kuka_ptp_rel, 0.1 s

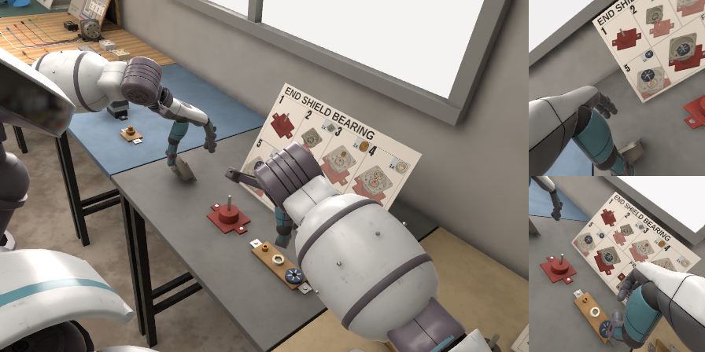R joints 114 58 -69 137 -120 84 -118, 612 -138 913, 0 0 -100, 97 24 1, 10, tips 24 37 133, 26 80 135, 8 55 93. L joints 107 68 -66 126 59 -76 52, 690 274 880, 0 0 -100, -100 8 0, 104, tips 22 4 153, 30 -120 155, 6 -120 154. Torso joints 280. Base. Camera 83 -482 1488, 64 52 -57, 67 -73 9

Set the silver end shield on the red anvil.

R: GRIP(10.4)
L: PTP_REL {A1 -0.17, A2 0.20, A3 -0.01, A4 0.24, A5 -0.10, A6 0.10, A7 0.11}
